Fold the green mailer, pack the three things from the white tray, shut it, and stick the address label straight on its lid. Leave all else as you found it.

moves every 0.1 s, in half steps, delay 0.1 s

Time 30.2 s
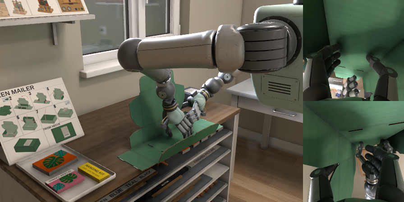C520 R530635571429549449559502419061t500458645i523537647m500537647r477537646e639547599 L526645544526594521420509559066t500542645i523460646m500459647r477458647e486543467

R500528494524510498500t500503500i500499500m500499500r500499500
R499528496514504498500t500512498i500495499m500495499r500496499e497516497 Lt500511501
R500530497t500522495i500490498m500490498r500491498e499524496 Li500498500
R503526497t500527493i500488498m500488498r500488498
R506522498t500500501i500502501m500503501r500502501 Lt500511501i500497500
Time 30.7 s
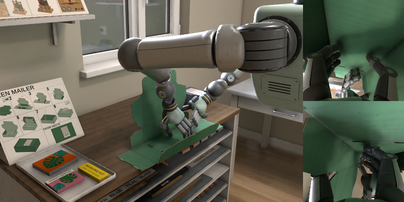C520 R530640571426557465553519417053t500462645i523533646m500533646r477533646e640548599 L526645544526594521420509559066t500542645i523460647m500459647r477458647e486543467

R504520499500502497500t500494502i500505502 Lt500511501
Rt500490503i500508503
Rt500494501i500509503 Li500497500
Ri500511503m500501500 Lt500511501
Ri500512503
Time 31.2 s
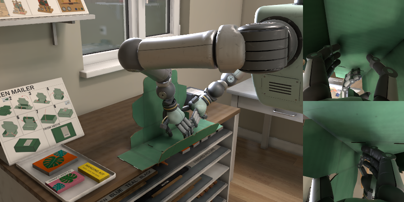C520 R530641570425557465553519417054t500462645i523527645m500533647r477533646e640549599 L526645544526594521420509559067t500543645i523459647m500459647r477458647e486543467

Ri500506503m500499500
Rt500506499i500502502m500497500r500498500
Rt500511498i500499501m500495499r500495499 L500510497t500514500i500496500m500497500r500497500
Rt500514498i500497501m500494499r500494499 L500490497
Rt500510498i500499501m500497499r500496499 L496474498t500514500i500498500m500496500r500497500
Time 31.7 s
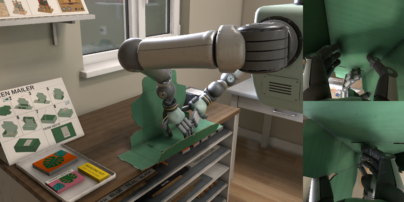C520 R530641570426557465553518417051t500462645i523527645m500531647r477532646e640549599 L527645544526594521420509559069t500545645i523456647m500458647r477458647e486543466

Rt500507499i500497501m500497500r500497500 L493468495500502494500t500502500
Rt500503500i500498502m500499501r500499501 L492474488t500494500
Rt500502500m500500501r500501500 L488484484505502496500t500492500
Rt500501500i500499501m500501500r500502500 L475490474509502495500t500493500
Rt500501500i500500501m500502500r500502500 L458496457515504493500i500501500
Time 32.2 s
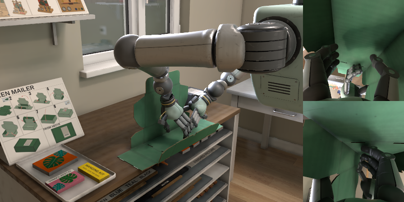C520 R530641570426557465553518417044t500466645i523526645m500528647r477528646e641549599 L525639542529593521421511560079t500551645i523454647m500455647r477455647e484540463

Rt500501500 L441498440521506490500e464504397
Rt500501500 L425500422528508487500e465504367
Rt500501500 L416500414532510485500t500498500i500502500m500502500r500501500
Rt500501500i500501502m500501500 L412502412530512485500m500501500r500502500
Rt500501500 L407500419527512485500t500492499i500505500m500505500r500505500
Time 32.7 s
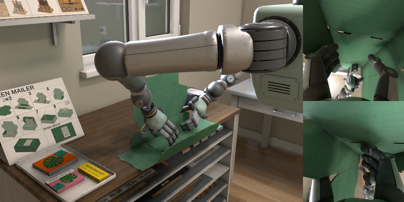C520 R530641570426557465553518417047t500464645i523526645m500529646r477529646e641549599 L508638526539584538426504567075t500548645i523455647m500455647r477455647e475541432

L405504429520512486500t500499500i500501500m500501500r500501500
Rt500501500 L410506438514512488500t500496500i500503500m500503500r500503500
Rr500501501 L424504452511510491500t500502500i500499500m500499500r500498500
L449504468506508495500
L479502484r500498500
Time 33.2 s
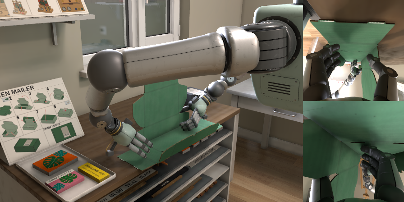C520 R530641570426557465553518417049t500463645i523526645m500530646r477529646e641549599 L484638507553571547434500575068t500544645i523458647m500458647r477458647e475542416

hold
hold
hold
L480502523
L465506546
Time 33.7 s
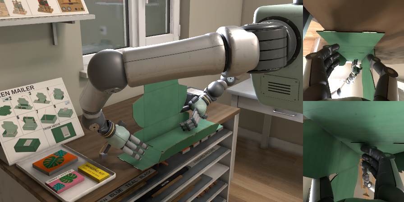C520 R530641570426557465553518417049t500463645i523526645m500530646r477530647e641549599 L481639506554570547435500576071t500545645i523457647m500457647r477456647e475542416

L481508558
L508508556
L523504539500500500500
L523502517
L523500502e500496497
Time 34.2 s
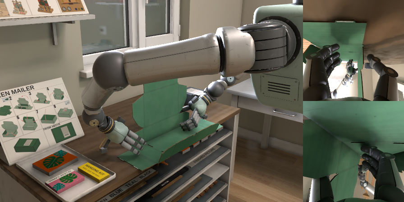C520 R530641570426557465553518417049t500463645i523526645m500530646r477530647e641549599 L479640518555570546435500576071t500545645i523457647m500457647r477456647e476545429

L525500492
L539500485
L553500479
L559498489
L563496506i500501500m500501500r500502500
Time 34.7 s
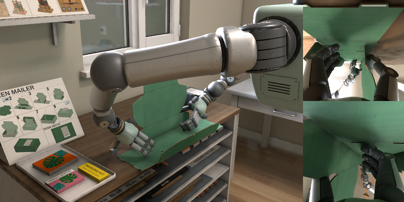C520 R530641570426557465553518417049t500463645i523526645m500530646r477530647e641549599 L490641515554570547435500576072t500546645i523457647m500457647r477456647e475545423

L561496525498500501500t500496500i500502500m500502500
L555500537497498503500t500493500i500503500m500503500r500503500
L552502545495494504500t500493500i500504500m500504500r500503500
L549502548495490507500t500499500i500499500m500500499r500501500
L540502547495492507500t500503500i500499500m500499500r500499500
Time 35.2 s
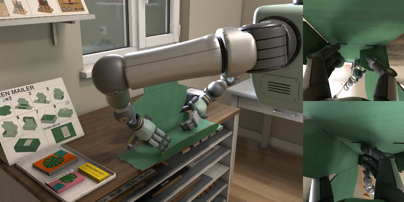C520 R530641570426557465553518417049t500463645i523526645m500530646r477530647e641549599 L505641524551573546432500574063t500540645i523460647m500460647r477459647e476547425

L531502542495498507500e503500547
L516502525t500504500e502494533
L505500509t500503500
hold
Lt500502500
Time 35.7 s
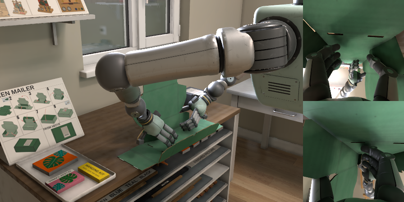C520 R530641570426557465553518417050t500462645i523526645m500530646r477530647e641549599 L510641531547576546431499572068t500544645i523459647m500458647r477458647e476547433

hold
Lt500501500
L499500498
hold
hold
L499500498
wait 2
L479498476502502496500t500502500i500498500m500498500r500498500
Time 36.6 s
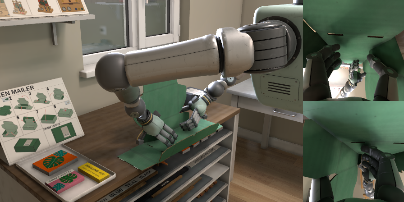C520 R530641570426557465553518417050t500462645i523526645m500530646r477530647e641549599 L510641531547576546431499572069t500545645i523459647m500458647r477458647e476547433

L458496451503506495500
L444496432503508497500i500498500
L438498424498504501500
L434500420491498508500
L435502418488494513500t500499500
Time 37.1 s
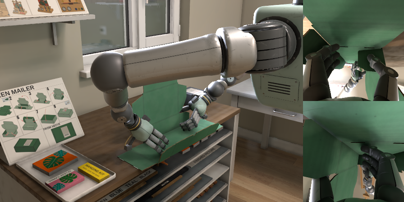C520 R530641570426557465553518417050t500462645i523526645m500530646r477530647e641549599 L499641518550574545433500575072t500546645i523457647m500456647r477457647e475545422

L448504415485492516500
L468504414483492517500e504472449
L509502424486494515500e505478451
L544502444489498512500e507486459
L555504482491500508500
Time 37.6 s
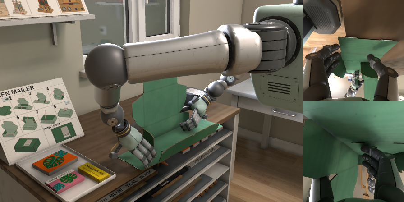C520 R530641570426558465553518417050t500462645i523526645m500530646r477530647e641549599 L489642495536586537429500570071t500545645i523457647m500456647r477457647e476538407

L550502515
L531502526
L511502522
L497500521
L488498523
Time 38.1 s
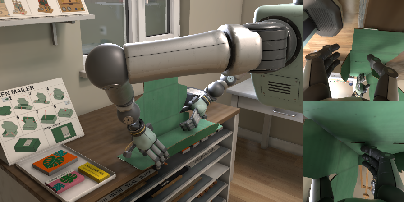C520 R530641570426557465553518417050t500463645i523526645m500530646r477530647e641549599 L499643496533588534429500570071t500545645i523457647m500456647r477457647e476538409

L479496531502500499500
L474498538505500496500
L478500545508500493500
L486500549509500492500
L500498550512500490500r500502500
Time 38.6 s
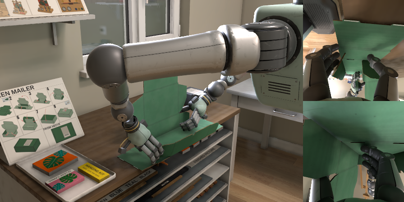C520 R530641570426557465553518417050t500463645i523526645m500530646r477530647e641549599 L494642504535587536429500570071t500545645i523457647m500456647r477455646e475540416

L512496548514500485500r500503500
L527496540515500484500
L536494535515502487500t500502500i500498500m500498500r500500501e502516511
L541496533511508491500i500497500r500499500
L541496533505512496500i500498500
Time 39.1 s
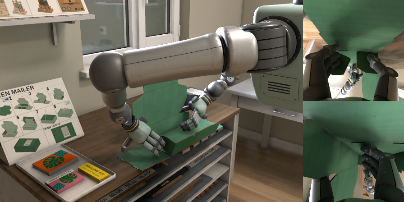C520 R530641570426558465553518417050t500463645i523526645m500530646r477530647e641549599 L498641517546576546430500571071t500545645i523456647m500456647r477457647e475544421

L540498534502512499500t500505500i500496500m500496500r500495500
L539500533500512500500t500503500i500499500m500498500r500496500
L533500527498508501500t500506500i500496500m500496500r500493500
L527500522497502503500t500503500i500499500m500499500r500496500
L523500517497500505500t500507500i500495500m500496500r500493500
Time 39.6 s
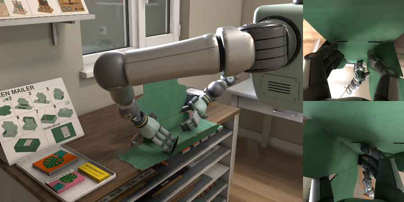C520 R530641570426557465553518417050t500463645i523526645m500530646r477530647e641549599 L508641526552574542438500578079t500549645i523453647m500453647r477453647e476546431

L521502516497500505500t500510499i500493500m500493500r500490500
L512500511t500511499r500489500
Lt500509499r500492499
Lt500506499r500495499
hold
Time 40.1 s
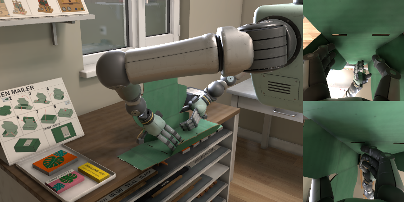C520 R530641570426557465553518417050t500462645i523526645m500530646r477530647e641549599 L512641530550577540438500578096t500559645i523446647m500446647r477442647e476546435

Lt500502499r500499499
L499500498t500501500
L496500495t500502500i500497500m500498500r500499500
L483498480503498497500
L470496465505498493500i500497500m500497500
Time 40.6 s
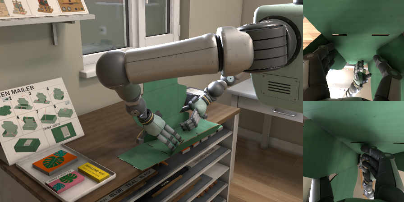C520 R530641570426557465553518417050t500462645i523526645m500530646r477530647e641549599 L512641529550577540438500578098t500561644i523445647m500445647r477441646e476546435

L462494453507498489500i500498500m500497500r500498500
L459494449509498489500
L459494446512498490500
L466494445515496490500t500496501i500501500m500501500r500502501e503500436
L493504440523484499500t500492501i500505500m500505500r500507501e511508406
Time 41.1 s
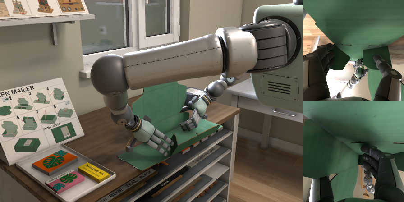C520 R530641570426557465553518417050t500462645i523526645m500530646r477530647e641549599 L502640517555569547436499577104t500563644i523442647m500442647r477439646e476546420

L523514435530472511500t500489501i500508500m500508500r500510501
L543520434534464518500t500488501i500511500m500510500r500511500
L551520443535462520500t500491500i500511500m500511500r500510500
L554522446535460520500i500510500m500511500r500510500
L554522449534460521500t500495500i500505500m500504500r500504500
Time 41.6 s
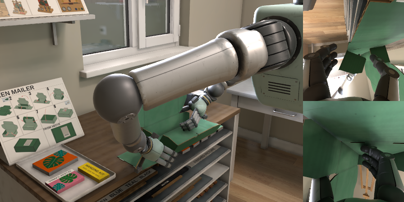C520 R530641570426558465553518417050t500462645i523526645m500530646r477530647e641549599 L507643501533557575421474555082t500551645i523453647m500452647r477451647e484551390

L551522449533462520500t500494500i500504500m500504500r500504500
L545520454527466516500t500499500i500503500m500503500
L526512472516478510500t500487499i500510499m500510499r500510499
Lt500501500i500501500m500501500r500502500
Lt500498500i500498500
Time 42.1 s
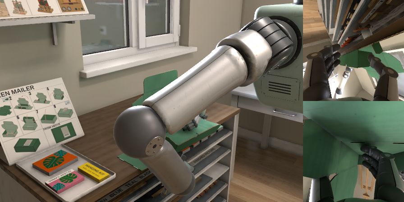C520 R530641570426557465553518417050t500462645i523526645m500530646r477530647e640549599 L517647490500538592415451520067t500545645i523461647m500460647r477458647e494564380

Lt500501500i500496500r500498500
Lr500499500
Li500499500
L503500500
hold
L503498500
hold
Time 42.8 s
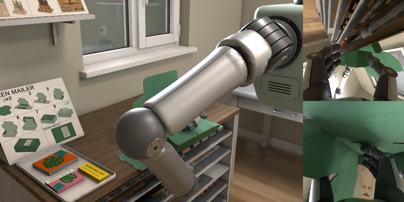C520 R530641570426557465553518417050t500463645i523526645m500530646r477530647e640549599 L518647490499538593415451519066t500543645i523459647m500459647r477459647e494564380

hold
L500500500
L498518501505502503500
L495550507513504510500e504550539
L495564510517504514500e510568549
L496558511516502513500
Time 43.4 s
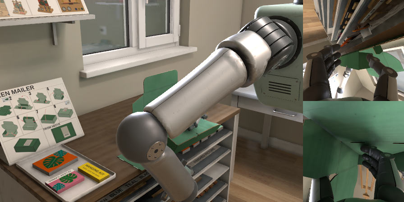C520 R530641570426557465553518417050t500462645i523526645m500530646r477530647e640549599 L517652490499533594417448518066t500543645i523459647m500459647r477459647e494569384

L497542508511502509500
L495524510505502506500
L489512518504500505500
L482506526501500504500
L481502530
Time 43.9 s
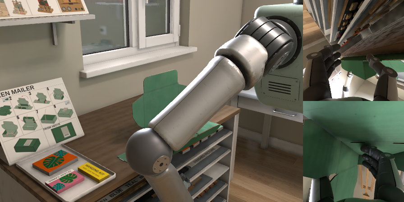C520 R530641570426557465553518417050t500462645i523526645m500530646r477530647e640549599 L515662494499524597422439514066t500543645i523459647m500459647r477459647e497580391

L482498526500500503500
L489492515498502504500
L492488507
L494476502492502507500
L493458498485504516500
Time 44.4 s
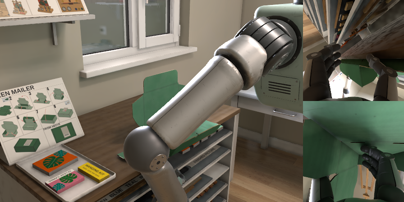C520 R530641570426557465553518417050t500463645i523526645m500530646r477530647e640549599 L511661499500525597424437516066t500543645i523459647m500459647r477459647e496580394

L494444500477508522500
L498442501472512526500
L502442506470514526500i500499500m500499500r500499500
L506440510466514521500t500502500e475428487
L510438512466510516500t500505500i500497500m500497500r500497500
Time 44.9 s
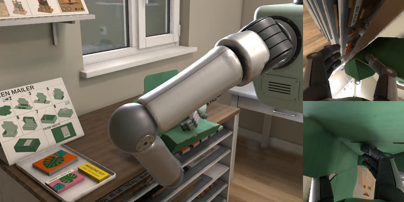C520 R530641570426557465553518417050t500462645i523526645m500530646r477530647e641549599 L510648499500545589439429535065t500542645i523459647m500459647r477459647e489562387

L513438518472506513500
L514446522482500513500t500506500
L514456525492498518500t500509499i500495500m500495500r500495500
L510464531494504524500t500506499i500497500m500497500r500497500
L504472539488514529500t500506500i500497500m500497500r500497500
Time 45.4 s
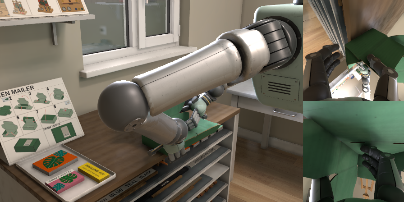C520 R530641570426558465553518417050t500462645i523526645m500530646r477530647e640549599 L513634504494563578451430552073t500546645i523456647m500456647r477456647e485553388

L501480544481522527500t500501500i500501500m500501500r500501500
L497488542473528521500e464464587
L493496538466528513500t500495500i500502500e462452601
L489504533461524507500t500489500i500504500m500504500r500505500e469452614
L491510526457520502500t500484500i500507500m500506500r500507500e479456623
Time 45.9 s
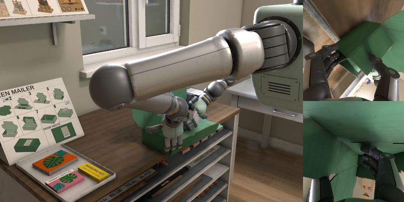C520 R530641570426558465553518417050t500462645i523526645m500530646r477530647e640549599 L513629513494575566478435573077t500549645i523455647m500454647r477454647e478547405

L493514519457514502500t500487500i500505500e488458624
L495520515457512502500t500491500m500505500r500504500e499462625
L496524514456512504500t500499500i500498500m500502500r500500499
L498528510461512507500t500495500i500504500m500508500r500505500
L500532503472516508500i500505500m500508500r500506500
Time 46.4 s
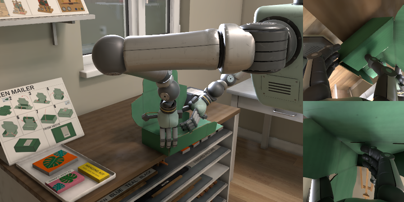C520 R530641570426557465553518417050t500462645i523526645m500530646r477530647e640549599 L512633518500594534493466594064t500538645i523460647m500456647r477459647e475536436

L503534495481522508500t500494500m500508500
L502528490489526512500i500504500r500504500
L501524489495526512500i500503500r500503500
L500520487496522511500t500494499i500503499m500504499r500503499
L499516490497518508500i500503499m500504499r500504499
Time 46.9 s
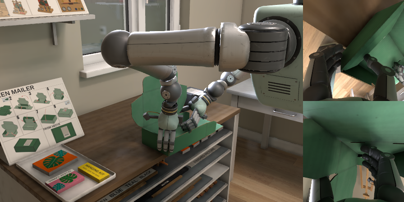C520 R530641570426557465553518417050t500462645i523526645m500530646r477530647e641549599 L512639518495598521516480597054t500536645i523465647m500464647r477464647e478536449

L501512492497516508500i500503500
L499510496498520513500t500495499m500503500r500503500
L499510498499528517500i500502500
L498510501500534521500t500495500i500502500m500502500r500502500
L495510504501538523500i500502500m500502500r500503500
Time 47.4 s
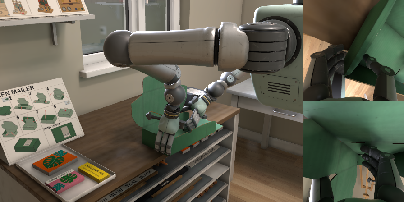C520 R530641570426557465553518417050t500462645i523526645m500530646r477530647e641549599 L512642517488597522538484591046t500533644i523469646m500469646r477468646e479536452

L495508504501538523500t500496500i500502500
L496508501501534523500t500496500i500502500m500502500r500502500
L496506501500528518500t500496500i500502500m500502500r500502500
L498504501500518513500t500496500i500502500m500502500r500502500
L496502498502510506500t500496500i500503500m500502500r500502500e503496500
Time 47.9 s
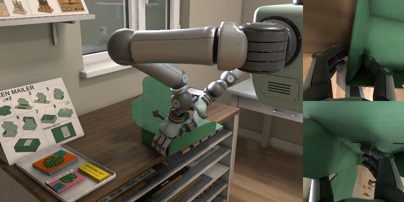C520 R530641570426557465553518417050t500462645i523526645m500530646r477530647e641549599 L511644518476593528567495574040t500529644i523472646m500471646r477471646e481536457

L495502494503506500500m500502500r500502500
L493502492503504497500t500496499i500503500m500503500r500503500
L492502491505502496500t500494499i500503500m500503500r500503500
L493500492506502495500t500493499i500503500m500503500r500503500
L495498494506500492500t500492499i500503500m500503500r500503500
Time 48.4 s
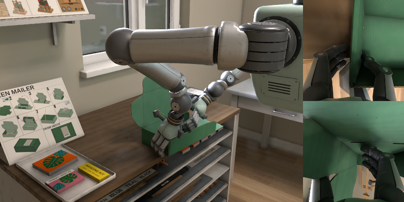C520 R530641570426557465553518417050t500462645i523526645m500530646r477530647e641549599 L510645517477592532572494569035t500527644i523475646m500474646r477475646e480535453

L498498494506500492500t500490498i500503500m500504500r500503500
L498500494508500493500t500489497i500504499m500504499r500504499
L496500495508500493500t500488496i500504499m500504499r500504499
L496498495506498492500t500487496i500504499m500504499r500505499
L498498494506498492500t500487496i500504499m500504499
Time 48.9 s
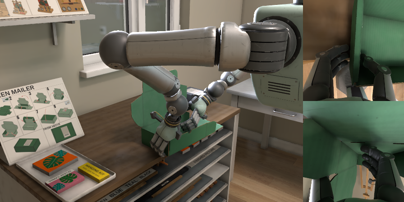C520 R530641570426557465553518417050t500462645i523526645m500530646r477530647e641549599 L509644517483591538572485568027t500525644i523480645m500479645r477479645e477536445

L498498494508500493500t500487496r500504500
L498500494508500493500t500486496i500504500m500504500r500504500
L496500493506500492500t500485495i500503499r500505499e497512463
L496498493506500492500t500484494i500504499m500504499r500506498e498518457
L498500494506500492500t500483494i500504499m500505499r500507498e495518457
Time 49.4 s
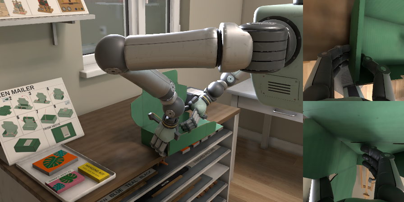C520 R530641570426557465553518417050t500462645i523526645m500530646r477530647e641549599 L509644517488589544570476567021t500522644i523484645m500483645r477481646e475537437

L498498494508498493500t500482493r500507498
L498498494508498493500t500481493m500505499r500508498
L498498494505500493500t500480492
Lt500479492i500503499m500506498r500509498
Lt500479491
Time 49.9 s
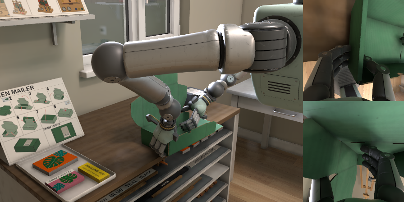C520 R530641570426557465553518417050t500462645i523526645m500530646r477530647e640549599 L509644517493587548569470566020t500522645i523486645m500484645r477482645e475540429

L499498496502498499500t500478491i500504499r500510497
Lt500477490m500507498
hold
Lt500476489i500506498m500509497r500513496
Lt500476489i500507498m500510497r500514496
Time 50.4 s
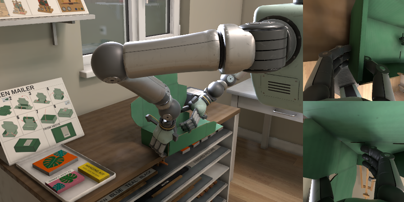C520 R530641570426557465553518417050t500462645i523526645m500530646r477530647e640549599 L509644517493587549569469566017t500519644i523486645m500484645r477482645e475540429

hold
Lt500477488i500508497m500511496r500515495
L500498497t500476488i500508497m500512496r500515495
hold
Li500508497r500516494
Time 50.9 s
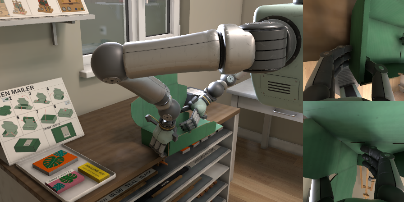C520 R530641570426557465553518417050t500462645i523526645m500530646r477530647e640549599 L509644516493587549569469566010t500515643i523489644m500487645r477484645e475540429

Lt500480490i500508497m500512495r500516494
L500496500505500496500
L500496500508500493500
L499496498509498492500
L499496498508498493500
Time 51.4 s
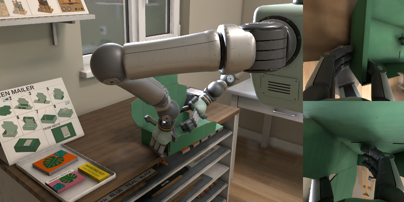C520 R530641570426557465553518417050t500462645i523526645m500530646r477530647e640549599 L509644516495586550568466565006t500512643i523491644m500488645r477486645e475541426

L500496500505500496500
hold
hold
R516500515 L503498500498498501500
R526480528 L503498500495498507500
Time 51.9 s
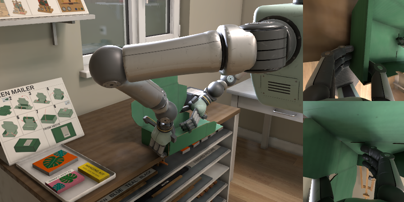C520 R530641570426557465553518417050t500462645i523526645m500530646r477530647e641549599 L508644516497585553567463564006t500512643i523492644m500489644r477486645e475541424

R531462534 L503498500494500508500t500479489i500505498r500517493
R536452535 L504498499494500508500
R549452545i500506500m500503500r500503500 L503500497492498509500i500507498m500512496r500516494
R560456551497500497500t500502500i500498500m500499500r500498500 L502500499491498508500
R565458526483504486500t500501500i500494500m500495500r500494500 L501500502491500508500
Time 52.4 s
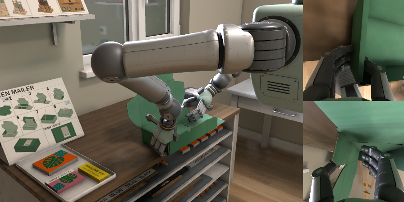C520 R539632580426558466553519417048t500464645i523528647m500530646r477531647e653542599 L509644516491588547569472566005t500511643i523491644m500489645r477487645e475540431

R562460489467508473500i500489500m500490500r500490500 L501500502494500508500
R553466460457512466500i500489500m500488500r500488500 L502502499494500508500i500509497m500513494
R541474444453514464500i500494500m500490500r500494500 L500500497492500507500
R523482441453516464500i500496500m500495500r500494500 L502500499495500504500t500482491i500508497m500511495r500514494
R504486444453520467500t500503499i500498499m500500499r500498499e481496506 L502500499t500488495i500505498m500508496r500511495
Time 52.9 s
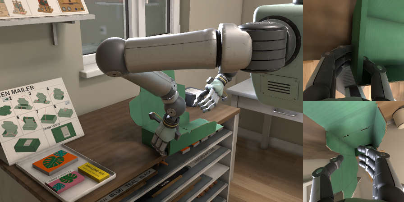C520 R555623576437562454545481413037t500465645i523518647m500520647r477520647e665536596 L509644517484590540571482568004t500511643i523491645m500489645r477488645e476539440

R481494448456528470500t500513498i500494498m500496499r500494498
R464500452458534473500t500503500i500499500m500499500r500498500
R454506455459536474500t500504501 Lt500487494m500509496
R446506459462538474500t500504501i500502501r500501501
R442506457462540474500t500508500
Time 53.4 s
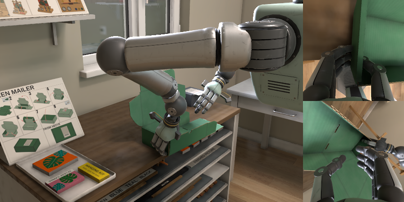C520 R549622563439557445511437423028t500471644i523515646m500517646r477516646e659539598 L509644517484590540571483568005t500512643i523491645m500489645r477488645e476539441

R440508454461542476500t500510500
R431510451461542476500t500510497i500495498m500494498r500495498e443534504
R420512447462540477500t500501500i500501500m500500501r500501500e429534503
R409512443470534484500t500501500i500501500r500501500e419540498
R404514440477528488500t500503500i500499500m500500501r500499500e413546490 Lr500512495
